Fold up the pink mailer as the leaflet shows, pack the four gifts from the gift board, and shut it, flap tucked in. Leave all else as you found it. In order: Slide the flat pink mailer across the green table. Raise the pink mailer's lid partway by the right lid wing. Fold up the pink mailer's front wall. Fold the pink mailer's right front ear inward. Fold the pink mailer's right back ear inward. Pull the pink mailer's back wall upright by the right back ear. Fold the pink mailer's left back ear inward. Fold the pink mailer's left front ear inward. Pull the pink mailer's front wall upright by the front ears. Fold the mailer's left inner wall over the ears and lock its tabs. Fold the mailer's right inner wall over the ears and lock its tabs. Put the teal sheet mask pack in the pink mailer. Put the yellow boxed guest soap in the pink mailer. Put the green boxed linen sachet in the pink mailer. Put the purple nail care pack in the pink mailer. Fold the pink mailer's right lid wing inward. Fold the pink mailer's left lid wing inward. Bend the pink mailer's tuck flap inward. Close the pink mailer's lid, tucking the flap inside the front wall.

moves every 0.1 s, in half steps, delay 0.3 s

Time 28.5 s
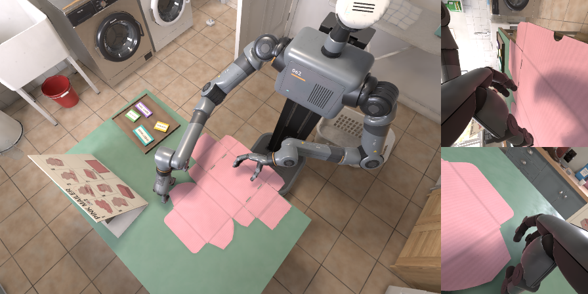C565 R437771324506600507457509410028t517516608i527577609m506544575r487540567e491715417 L520767342437560451566508425080t517502624i528405625m506405625r483404621e652736345

R500494502 L496532494
R500492502498498498500 L502532500
R502492500498498496500 L502530502
R500494500 L500530500
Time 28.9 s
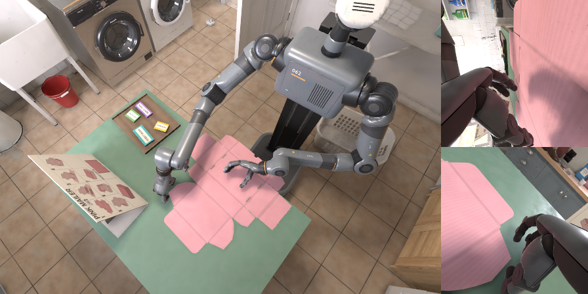C565 R437771324507600506457509410028t517516608i527577609m506544575r487540567e491715418 L515773338435558452564509424080t517502624i528405625m506405625r483404621e648736342

R500496502498500498500 L500528498
R500498500 L502530498t501499500
hold
Lt503498500
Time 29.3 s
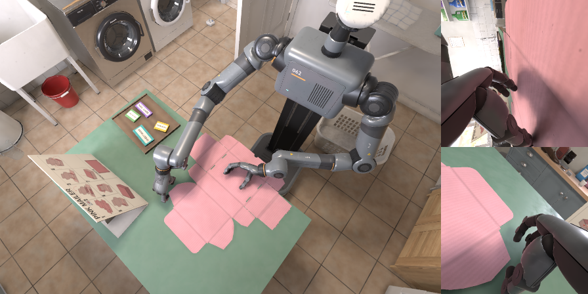C565 R437769324508600505458508409028t517516608i527577609m506544575r487540567e491715418 L514778338433557452564510424081t515503624i528406625m506405625r483404621e648737344

Lt504498500
Lt505497501
Lt506497501i500499500
R494504498
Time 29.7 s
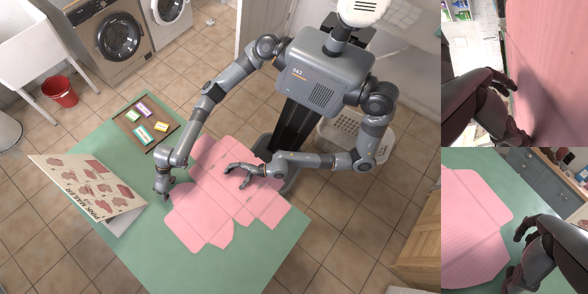C565 R437769324508600505458508409028t517516608i527577608m506544575r487540567e491715418 L515778338432556452564512424081t514503623i528406625m506405625r483404621e648737344

R492506498 Lt507497501
hold
Lt508496501
hold
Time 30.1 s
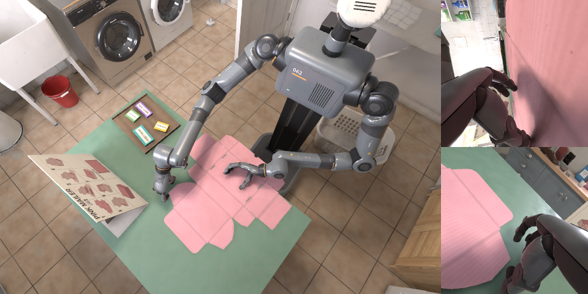C565 R437769325508600505458508409028t517516608i527577609m506544575r487540567e491714418 L515778338432556452564512424081t514503623i528406625m506405625r483404621e648737344

Lt509496501i500499500
R496504496 L502528494 B499500499
R494504490 L498528490t509495501 B497500498
R491504482500498500500 L495528484t510495501i500499500 B494500496
R489502476 L491528478 B490500495
R485502474 L489528476502498494500 B488500493
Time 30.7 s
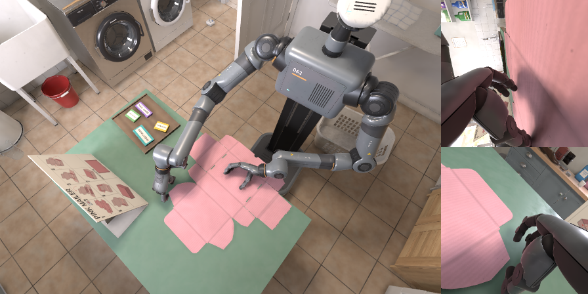C565 R437769325508600504458508409028t517516608i527577608m506544575r487540567e491714418 L515778338433556452564511424081t515503623i528405625m506405625r483404621e648737344

R485502472500498500500 L487528474t510494501 B487500492
R485504470 L487528476502498494500i500497500 B487500492
R489506470500498498500 L489528476t511492502 B488500493
R493504472 L493528480500496494500t511491502 B491500494
